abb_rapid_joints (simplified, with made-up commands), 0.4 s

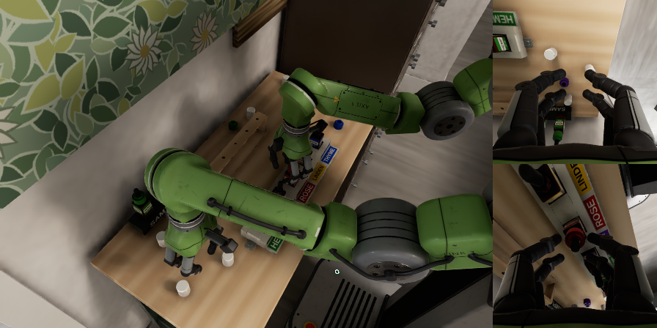R joints -33 -14 40 80 130 134 11, 388 5 87, 0 0 -100, -89 46 0, 38, tips 18 -27 147, 18 27 147, -18 27 147, -18 -26 146. L joints 21 -25 65 68 127 138 17, 425 329 139, 0 0 -100, -1 100 0, 28, tips 18 22 147, 18 -22 147, -18 -22 147, -18 22 147. Torso joints 823. Base. Camera 208 511 763, 32 -53 -78, -84 -54 2
T_ROB_R: MoveAbsJ [-33.4,-14.4,40.4,79.9,129.9,134.4,11.1], v10, fine, tool0;
T_ROB_R: g_MoveTo 38.1;
T_ROB_R: Set_thumb [18.1,-27.2,147.0];
T_ROB_R: Set_index [18.4,26.9,146.8];
T_ROB_R: Set_middle [-18.4,26.6,146.6];
T_ROB_R: Set_ring [-18.4,-26.4,146.4];
T_ROB_L: MoveAbsJ [20.9,-24.5,64.5,68.1,127.4,138.3,17.1], v10, fine, tool0;
T_ROB_L: g_MoveTo 27.5;
T_ROB_L: Set_thumb [18.4,22.0,146.7];
T_ROB_L: Set_index [18.4,-21.5,146.8];
T_ROB_L: Set_middle [-18.4,-21.8,146.7];
T_ROB_L: Set_ring [-18.4,21.5,146.8];
Set_torso [822.7];
Set_base [0.0,0.0,0.0];

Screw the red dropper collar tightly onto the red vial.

T_ROB_R: MoveAbsJ [-33.7,-15.5,42.1,78.0,131.4,132.2,9.1], v20, fine, tool0;
T_ROB_R: g_MoveTo 37.8;
T_ROB_R: Set_thumb [18.1,-27.2,146.9];
T_ROB_R: Set_index [18.4,26.6,146.8];
T_ROB_R: Set_middle [-18.4,26.8,146.7];
T_ROB_R: Set_ring [-18.4,-25.8,146.2];
T_ROB_L: MoveAbsJ [20.9,-23.4,61.9,69.8,127.2,138.6,16.9], v30, fine, tool0;
T_ROB_L: g_MoveTo 27.4;
T_ROB_L: Set_thumb [18.5,22.0,146.7];
T_ROB_L: Set_index [18.4,-21.7,146.7];
T_ROB_L: Set_middle [-18.4,-22.0,146.7];
T_ROB_L: Set_ring [-18.4,21.4,146.8];
Set_torso [826.7];
